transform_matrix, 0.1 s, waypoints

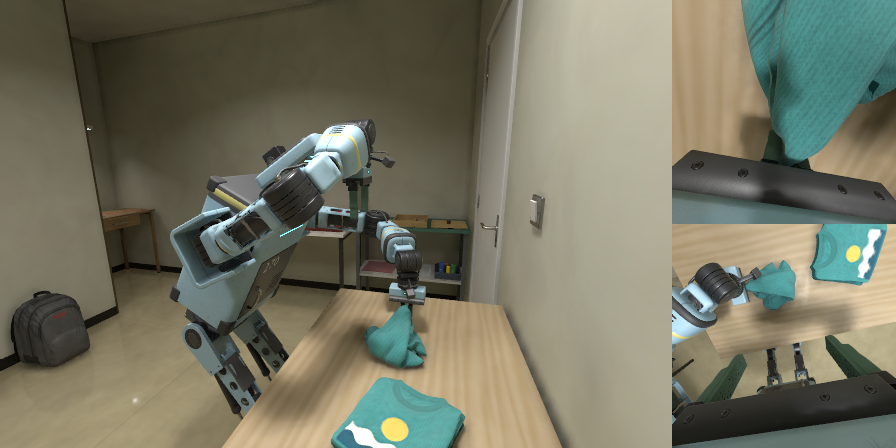R 423 -88 1203, 0 0 -100, 0 -100 0, 110. L 548 46 815, 0 0 -100, -100 3 0, 6. Base. Camera 630 -933 1346, -31 93 -20, 95 31 -2
right matrix: 1.000 0.000 -0.002 0.423 0.000 -1.000 -0.001 -0.088 -0.002 0.001 -1.000 1.203; gripper: 0.110
left matrix: -0.034 -0.999 0.000 0.548 -0.999 0.034 -0.005 0.046 0.005 0.000 -1.000 0.815; gripper: 0.006
base: 0.000 0.000 0.000

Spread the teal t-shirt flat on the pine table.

right matrix: 1.000 -0.001 -0.001 0.424 -0.001 -1.000 0.000 -0.087 -0.001 0.000 -1.000 1.203
left matrix: -0.033 -0.999 0.001 0.548 -0.999 0.033 -0.004 0.046 0.004 -0.001 -1.000 0.875
